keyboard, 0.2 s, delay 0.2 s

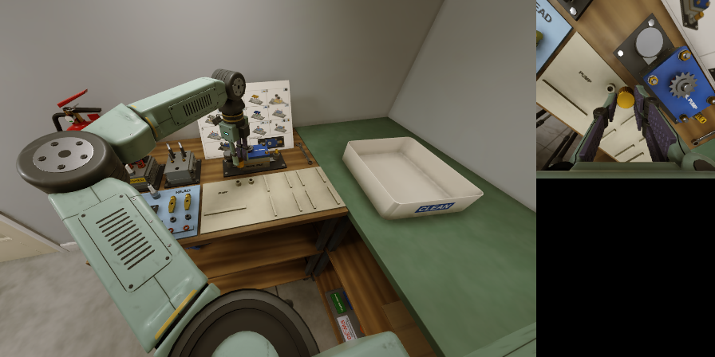R -105 402 515, 0 100 -1, 49 0 87, 27. Camera 511, 0 70 71, 100 0 0

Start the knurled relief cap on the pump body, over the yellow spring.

> d36 r7 w28 q16 x8
